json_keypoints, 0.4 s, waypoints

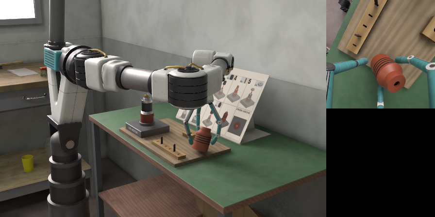R 410 -322 889, -2 0 -100, 100 2 -2, 75, tips 0 -40 200, 39 23 199, -40 23 199. Camera -433 -1378 1424, 52 80 -30, 84 -54 0
{"arm": {"points": [411.7, -322.7, 1008.6, 362.1, -323.0, 889.4, 457.4, -321.3, 887.9], "thumb": [0.0, -40.2, 199.8], "index": [39.4, 22.8, 199.4], "middle": [-40.3, 23.0, 199.1]}}

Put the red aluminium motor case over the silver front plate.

{"arm": {"points": [405.3, -320.1, 1010.5, 355.5, -320.9, 890.7, 454.0, -319.1, 890.3], "thumb": [0.0, -45.4, 199.4], "index": [39.1, 22.5, 199.6], "middle": [-40.1, 22.7, 199.0]}}
